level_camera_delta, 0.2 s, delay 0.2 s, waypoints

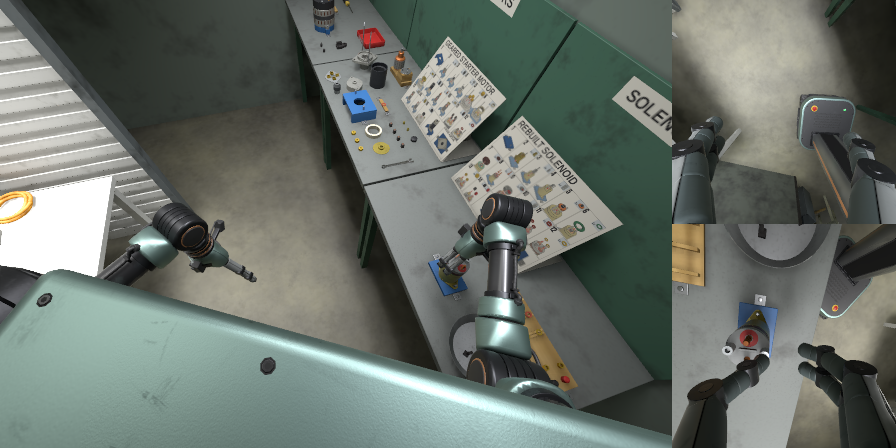R 319 705 286, -10 99 -7, -87 -12 -48, 31, tips 0 -25 145, 12 23 146, -12 23 147. L -288 681 255, 0 100 0, 97 0 -25, 126, tips 0 75 145, 12 -74 147, -12 -74 147. Base. Camera 1660, 0 86 50, 100 0 0

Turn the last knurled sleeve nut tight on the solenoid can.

R499506500501492501499t500500500i500500500m500500500 L501500500500500500500 B499500500
